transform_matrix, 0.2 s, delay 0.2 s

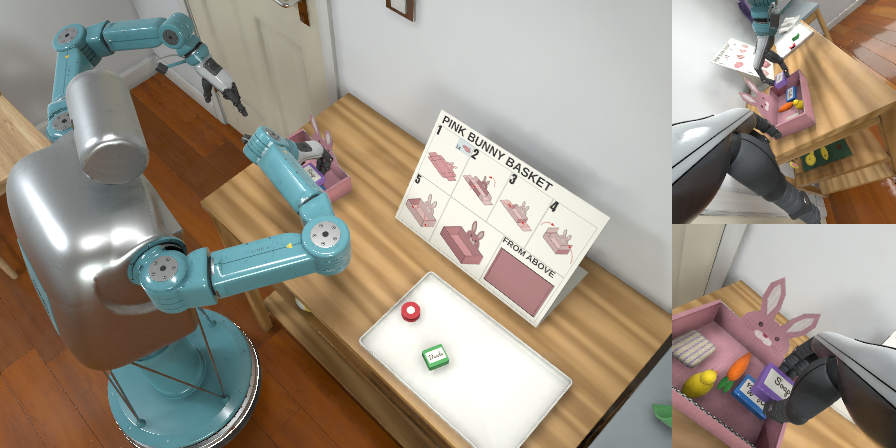R 539 -67 91, 1 1 -100, 100 0 1, 37, tips 13 19 124, 21 71 125, 4 72 125. L 482 233 132, -1 1 -100, -42 91 1, 72, tips 15 12 123, 16 -106 123, 7 -44 75. Base. Camera 109 -930 1268, 27 49 -83, 80 -59 -8
right matrix: 0.005 1.000 0.012 0.539 1.000 -0.005 0.008 -0.067 0.008 0.012 -1.000 0.091; gripper: 0.037; thumb: 0.013 0.019 0.124; index: 0.021 0.071 0.125; middle: 0.004 0.072 0.125
left matrix: -0.908 -0.420 -0.008 0.482 -0.420 0.908 0.005 0.233 0.005 0.008 -1.000 0.132; gripper: 0.072; thumb: 0.015 0.012 0.123; index: 0.016 -0.106 0.123; middle: 0.007 -0.044 0.075
base: 0.000 0.000 0.000

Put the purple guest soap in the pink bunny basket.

right matrix: 0.005 1.000 0.012 0.542 1.000 -0.005 0.007 -0.067 0.008 0.012 -1.000 0.084; gripper: 0.022; thumb: 0.015 0.033 0.122; index: 0.020 0.063 0.123; middle: 0.004 0.068 0.124
left gripper: 0.071; middle: 0.006 -0.044 0.075
